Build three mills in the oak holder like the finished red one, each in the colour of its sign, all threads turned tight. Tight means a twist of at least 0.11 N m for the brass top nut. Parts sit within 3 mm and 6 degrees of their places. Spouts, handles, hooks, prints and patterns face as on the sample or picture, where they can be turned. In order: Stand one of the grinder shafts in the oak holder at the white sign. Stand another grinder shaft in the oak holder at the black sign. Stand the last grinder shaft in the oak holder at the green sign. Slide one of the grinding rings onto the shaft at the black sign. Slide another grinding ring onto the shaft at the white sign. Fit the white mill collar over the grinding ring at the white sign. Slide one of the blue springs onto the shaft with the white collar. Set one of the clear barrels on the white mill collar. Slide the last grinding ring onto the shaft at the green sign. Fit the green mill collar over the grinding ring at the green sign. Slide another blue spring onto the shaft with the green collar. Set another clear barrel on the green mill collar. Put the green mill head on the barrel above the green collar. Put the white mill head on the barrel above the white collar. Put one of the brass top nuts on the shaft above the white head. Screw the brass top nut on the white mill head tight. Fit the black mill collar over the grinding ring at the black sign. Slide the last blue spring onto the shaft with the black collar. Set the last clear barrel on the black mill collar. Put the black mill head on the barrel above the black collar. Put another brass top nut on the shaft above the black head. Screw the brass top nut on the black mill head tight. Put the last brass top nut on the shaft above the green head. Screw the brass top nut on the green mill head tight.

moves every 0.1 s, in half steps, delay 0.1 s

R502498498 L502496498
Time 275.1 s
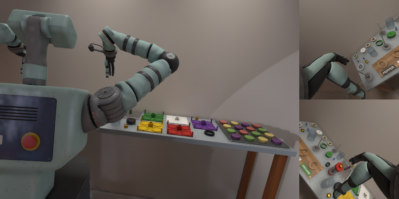C514 R450525470500600500497500600081t513490603i518589604m503590605e521503429 L345529473500600500502500400081t513510603i518411604m503410605e289518414

R501492496 L501492496
R501480494e499484494 L501480494e501482494
R501468494502500500500e498466488 L501468494502500500500e502464488
R501456492e498454484 L501456492e502452486
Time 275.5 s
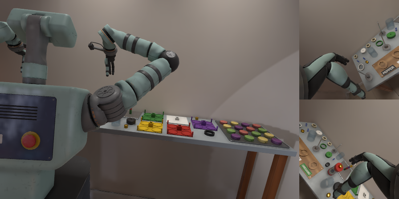C514 R450522470500600500497500600081t513490603i518589604m503590605e521501428 L345526473500600500502500400081t513510603i518411604m503410605e289517413

R501450492e496450484 L501448492e505448489
R499446496e494450487 L501444496e507448495
R500454500e496454488 L502452500e505454495
R500460502e499458490 L500460502e503456494
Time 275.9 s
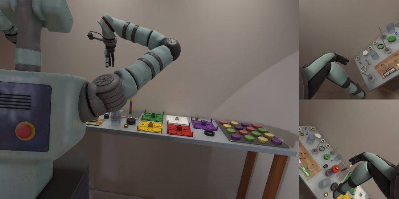C514 R450511468500600501497499600081t513490603i518589604m503590605e520490424 L345515471500600501502501400081t513510603i518411604m503410605e290505410

R502456500e498456488 L500458500e505454491
R502458498e498458488 L502458498e505456493
R502462498e499462490 L502462498e503462496
R500464498e499462492 L500464498e503464496
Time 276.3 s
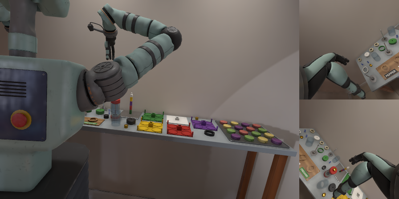C514 R450501469500600501497499600081t513490603i518589604m503590605e519478421 L345506472500600500502500400081t513510603i518411604m503410605e291493408

R500464500e497460492 L500462500e503460496
R500460500e497458492 L502460500e503458496
R502458498e497458490 L502458498e503456496
R502460498e499460492 L500460498e503460496
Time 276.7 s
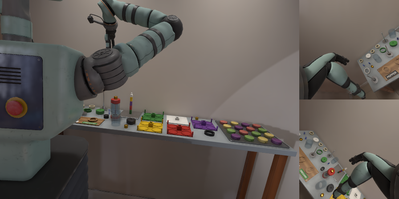C514 R450494469500600500498500600081t513490603i518589604m503590605e519471419 L345498472500600500502500400081t513510603i518411604m503410605e292486406

R502460500e497458492 L502458498e504458497
R500460500e497456492 L502458500e506456497
R500464500e497460494 L500464502e504458497
R500472500e499464496 L500474500e501462496
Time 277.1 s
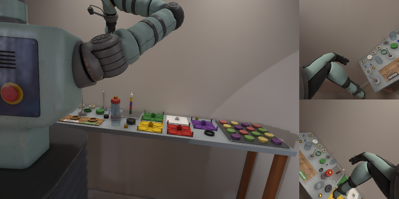C514 R450485469500600501497499600081t513490603i518589604m503590605e518459417 L345489473500600500502500400081t513510603i518411604m503410605e293474405

R502482500e500476498 L500484500e502474498
R502494500e500492500 L502492500500500500500
R502500500498500500500 L502498498
hold
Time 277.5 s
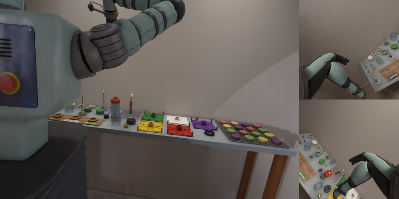C514 R450484470500600500498500600081t513490603i518589604m503590605e518456417 L345488473500600500502500400081t513510603i518411604m503410605e293471404

hold
hold
L501498496
L499514494498506500500
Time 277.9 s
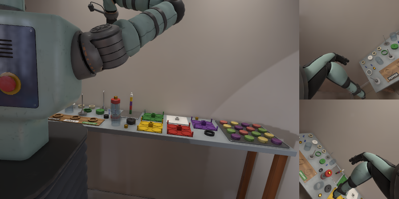C514 R450484470500600500498500600081t513490603i518589604m503590605e518456417 L345488473500600500502500400081t513510603i518411604m503410605e293471404

L497544492496514501500
L496578486494524501500
L495606476494536501500
L497622462496544499500
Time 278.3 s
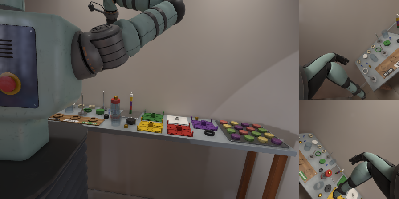C514 R451483470500600500497500600081t513490603i518589604m503590605e518456416 L345501471499600497488497401081t513510603i518411604m503410605e290475402

L501626445498548498500
L506618435502548500500
L511602430504546497500
L515580433504540497500
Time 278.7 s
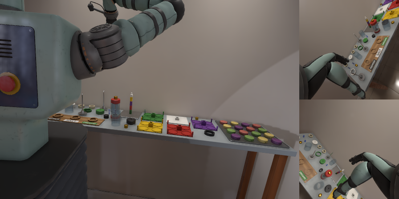C514 R450483470500600500497500600081t513490603i518589604m503590605e518456416 L345529459498600497454497411081t513510603i518411604m503410605e283483389

L513554446504530497500
L509530464504518497500
L506512483502508498500
hold
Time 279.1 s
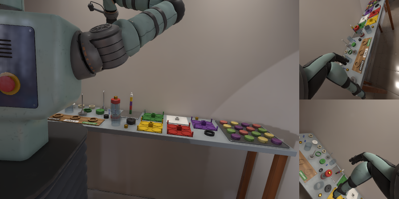C514 R450483470500600500498500600081t513490603i518589604m503590605e518456417 L347540449500600500438500422081t513510603i518411604m503410605e281483381

hold
hold
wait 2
L502494498
R502496498 L503492496
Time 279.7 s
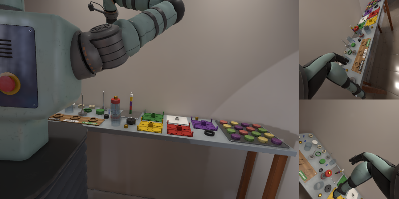C514 R450483470500600500497500600081t513490603i518589604m503590605e518456417 L347540449500600500438500422081t513510603i518411604m503410605e281483381

hold
hold
hold
R499498496500500502500
R497502494499500504500
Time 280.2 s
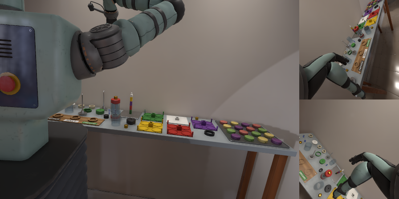C514 R450483470500600500498500600081t513490603i518589604m503590605e518456417 L347539449500600500438500422081t513510603i518411604m503410605e281482381

R493508491493500511500
R486516484486502520500e506508499
R479520477481504527500e510510497
R472522471476504535500e512516498
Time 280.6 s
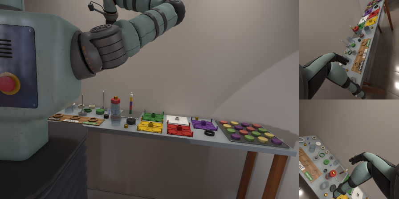C514 R447486467489599492498507600081t513490603i518589604m503590605e520458416 L347539449500600500438500422081t513510603i518411604m503410605e281483380

R465522464469506542500e516522500
R458520457460512550500e518524500
R456512453453518557500e520528497
R453500452444524564500e524532495
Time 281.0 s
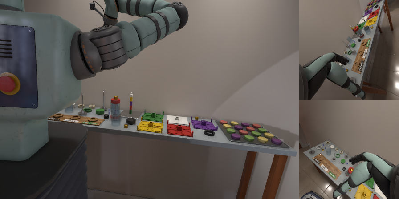C514 R437491459456585470499532595081t513490603i518589604m503590605e524463416 L347539449500600500438500422081t513510603i518411604m503410605e281483381

R454486454434530569500e527534490
R458470459427536572500e528534486
R466456472417542573500e526536486
R477444491405548573500e526534484
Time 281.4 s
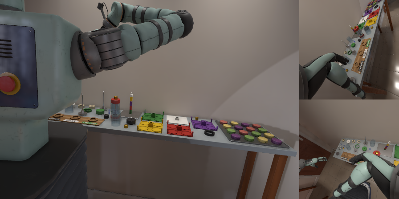C514 R427487450419539456493568573081t513490603i518589604m503590605e528468414 L347539449500600500438500422081t513510603i518411604m503410605e281483380

R491440511395552572500e526534482
R511444535386556571500e527534478
R529456555380560570500e525530475
R548478572376560569500
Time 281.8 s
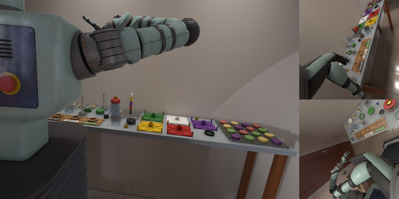C514 R425471456408460502460591506081t513490603i518589604m503590605e535476408 L348539449500600500438500422081t513510603i518411604m503410605e281482381

R563506580371560565500
R575536581369560564500
R582566572371560561500
R586590553372560557500
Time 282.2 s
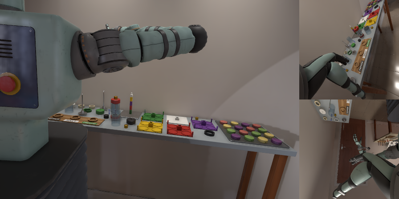C514 R438474474444460572420550466081t513490603i518589604m503590605e539481404 L348539449500600500438500422081t513510603i518411604m503410605e281483380

R583608531376558553500
R577620506383558548500e514510470
R570622483389558543500e511512474
R560618462396554538500e509504475
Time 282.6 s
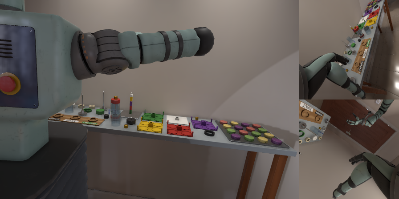C514 R458499482488531594401487492081t513490603i518589604m503590605e542483396 L348539449500600500438500422081t513510603i518411604m503410605e281483381

R550606447405552531500e509502477
R540592436415548525500e506502481
R532578433424542520500e504496483
R523562432433536515500e502498488
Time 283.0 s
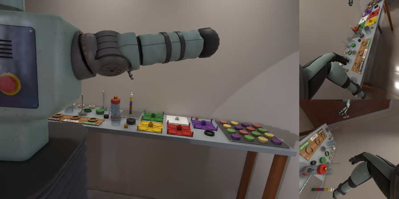C514 R471528469503589545416478550081t513490603i518589604m503590605e544483390 L348539449500600500438500422081t513510603i518411604m503410605e281483381

R516546439445530511500e503500490
R511534448457524508500e503500492
R509524459466518504500
R507512473478512503500
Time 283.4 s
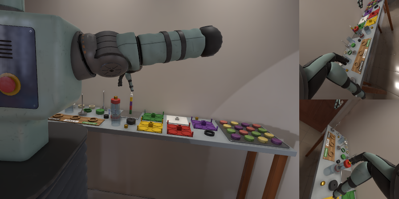C514 R474538455501600507431495572081t513490603i518589604m503590605e545483388 L348539449500600500438500422081t513510603i518411604m503410605e281483381

R502504486490506501500
hold
hold
hold
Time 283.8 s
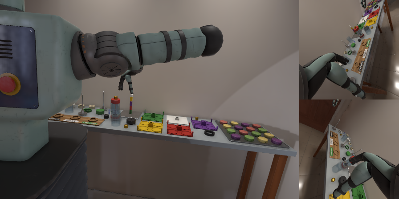C514 R475540452500600500434500575081t513490603i518589604m503590605e545483387 L348539449500600500438500422081t513510603i518411604m503410605e281483381

hold
hold
R500494498
R499494496
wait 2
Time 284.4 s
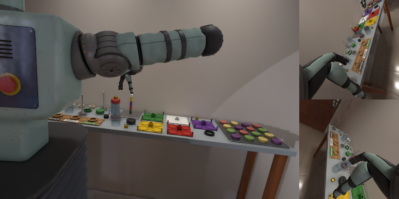C514 R475539452500600500434500575081t513490603i518589604m503590605e545483387 L348539449500600500438500422081t513510603i518411604m503410605e281483381

hold
B502502499
B510508494
B521517488
B532525483
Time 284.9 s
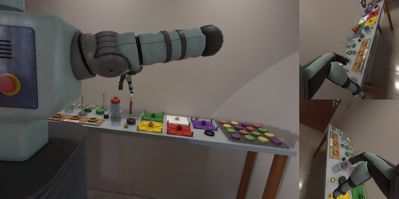C514 R475539453500600501435499576081t513490603i518589604m503590605e541483389 L348538451500600501437500423081t513510603i518411604m503410605e278483388

R488500514 B539531478
B544535475
B545536475
B542533477
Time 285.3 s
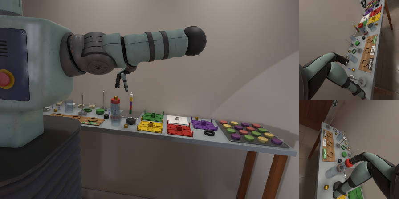C514 R465540468500600500440500580081t513490603i518589604m503590605e528483398 L338540475500600500432500427081t513510603i518411604m503410605e265483415

B536528480
B527521485
B516512491
hold
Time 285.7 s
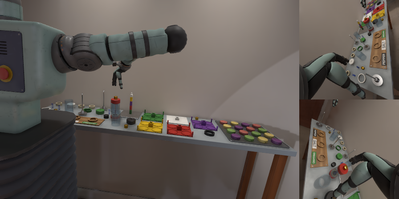C514 R460540479500600500444501583081t513490603i518589604m503590605e521482403 L333540492500600500428500431081t513510603i518411604m503410605e259482432

hold
hold
hold
hold
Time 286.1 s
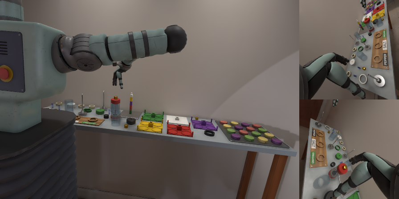C514 R461539478500600500445500583081t513490603i518589604m503590605e520482405 L334539492500600501427500431081t513510603i518411604m503410605e259482434

hold
hold
hold
hold
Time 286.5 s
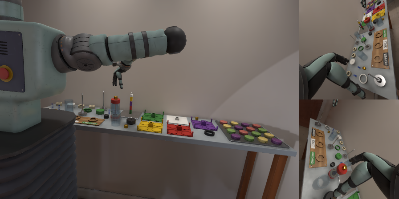C514 R460540480500600500445500583081t513490603i518589604m503590605e520483405 L334540494500600500428500431081t513510603i518411604m503410605e258483434

hold
hold
hold
Li501500500m501500500
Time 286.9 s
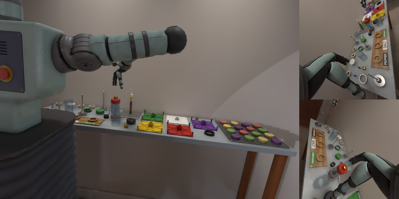C514 R460539479500600500445500583081t513490603i518589604m503590605e520483405 L334539493500600500428500431081t513510603i518411604m503410605e259483434

Li502500500
Lm502500500
hold
hold
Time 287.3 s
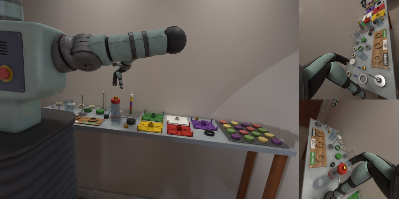C514 R460540479500600500445500583081t513490603i518589604m503590605e520483405 L334539493500600500427500431081t513510603i519411604m504410605e259483434

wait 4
Ri501500500m501500500
Ri502500500
Rm502500500
hold
hold
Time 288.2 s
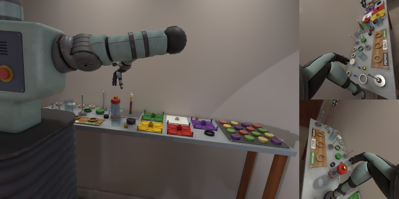C514 R460540479500600500445500583081t513490603i520589604m505590605e520483405 L334539493500600500428500431081t513510603i520411604m505410605e259483434

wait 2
R485500508497500504500t500504501i500493501m500496500
R466502521493500511500t500509501i500487501m500490500
R444506536488500518500t500511501i500486501m500488500
R428508548485500524500t500513500i500488500m500488500
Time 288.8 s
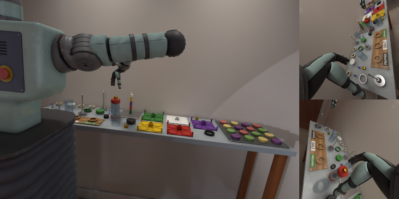C514 R457540481496600497445500583078t513493604i520582605m505586605e521486410 L334539493500600500428500431081t513510603i520411604m505410605e259483434

R416510555484500528500t500511500i500489500m500488500
R413514558482500529500t500512500i500489500m500488500
R413516556482500529500t500513500i500489500m500488500
R413516556484502530500t500512500i500488500m500488500
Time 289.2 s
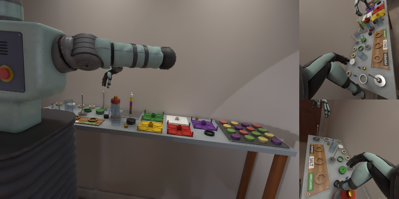C514 R436543494475595482444501583046t513509605i520566606m505569605e513503435 L334539493500600500428500431081t513510603i520411604m505410605e259483434

R413520556484502530500t500511500i500492500m500488500
R415524556482500529500t500510500i500494500m500495500
R418530553484500528500t500503500i500496500m500495500
R426536548486502528500t500504500m500497500
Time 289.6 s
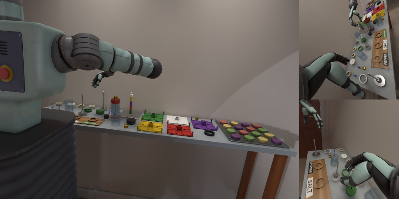C514 R419548505457585470444501583024t513520605i520557606m505558605e503512447 L334539493500600500428500431081t513510603i520411604m505410605e258483434

R450536533489502522500t500504499i500496499m500496499
R472530518492502515500t500502500i500499500m500498500
R491516505
R500504500i500501500
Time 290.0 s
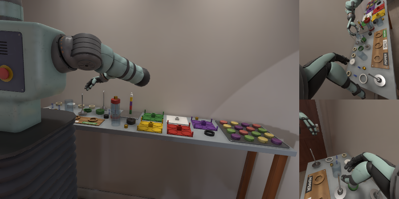C514 R406555513444574462444501583016t513525604i520553605m505554605e492524454 L334539493500600500427500431081t513510603i520411604m505410605e258482434

R502498498i500501500
hold
R500500498
R495506495
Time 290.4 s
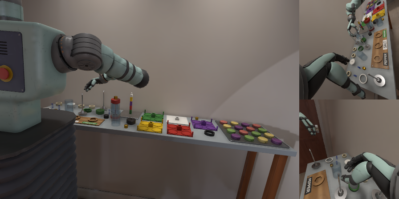C514 R406556513443573462445500583017t513524605i520554605m505554605e491524454 L334539493500600500428500431081t513510603i520411604m505410605e258483434

R491514489
R486524486
R484530484
R484528486
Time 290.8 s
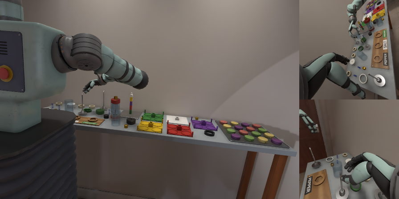C514 R403560512443573462445500583017t513524605i520554605m505554605e490526454 L334539493500600500428500431081t513510603i520411604m505410605e258483434

R486520488
R493508491
hold
R502498498
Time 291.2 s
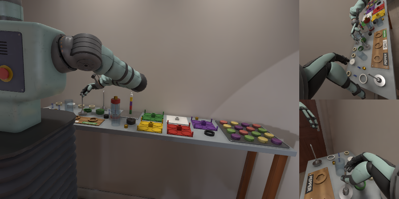C514 R400564509443573462445500583017t513524605i520554605m505554605e489529453 L334539493500600500428500431081t513510603i520411604m505410605e258483434

Rt500504500i500497500m500497500
Rt500506500i500495500m500495500
Ri500494500m500495500
Rt500506500i500494500m500494500
Rt500505500i500494500m500494500
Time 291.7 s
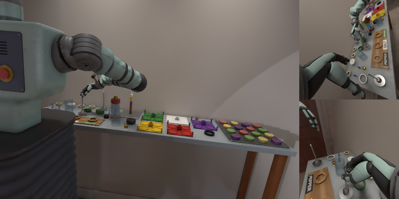C514 R401565510443573462445500583008t513529605i520549606m505550606e489529453 L334539493500600500428500431081t513510603i520411604m505410605e258483434

Rt500505500i500494500m500494500
Rt500504500i500495500m500495500
Rt500505498i499498499m500499499
Rt501508497i499496498m500498498
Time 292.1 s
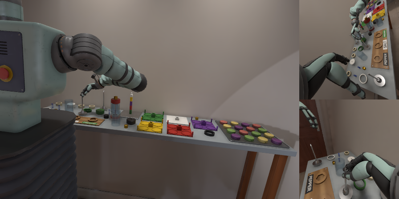C514 R401565510443573462445500583001t513531605i520545606m505545606e489529453 L334539493500600500427500431081t513510603i520411604m505410605e258483434

Ri499497498m500499498
Rt501509497i499498498
Rt501508497i499498498
R500494498i499498498
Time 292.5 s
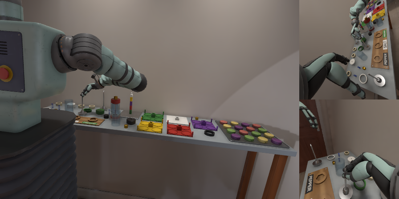C514 R401565510443573462445500583000t513531605i520544606m506544605e489529453 L334539493500600500427500431081t513510603i520411604m505410605e258483434

R501488496t501506498i500499499m500501500
R501478490i500499499
R500470482i500500499
R497464464i500500499m500499500
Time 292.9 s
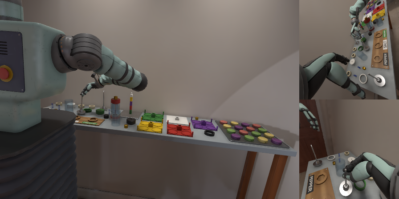C514 R400562508443573462445500583001t512531605i520543606m506546605e491527453 L334539493500600500427500431081t513510603i520411604m505410605e258482434

R497464450500498500500t502507498i500500499
R498472440t503508498i500500499
R496484438t503509497i500499498m499498499
R497498448500498502500
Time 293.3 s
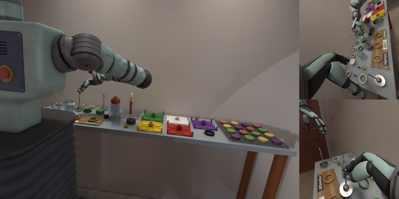C514 R400556499444574462444500583000t512531605i520543606m506545605e496524451 L334539493500600500427500431081t513510603i520411604m505410605e258482434

R499508462
R499512476498498500500t502506498i499497498m500498499
R500508488
hold
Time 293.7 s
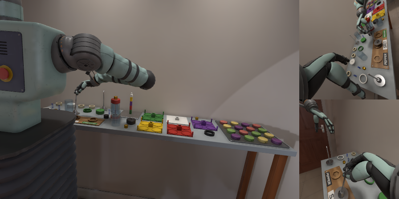C514 R399558490444573461443500582000t513534604i520545605m505546605e499525447 L334539493500600500428500431081t513510603i520411604m505410605e258483434

R500500498
R500498498
hold
hold
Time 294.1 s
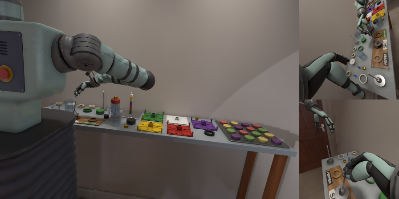C514 R399559490444573461443500582000t513534604i520545605m505546605e499525447 L334539493500600500427500431081t513510603i520411604m505410605e258483434

R504498497500502500500
R504498499500506500500
R506500499500510500500
R508502497500514500500e509494493
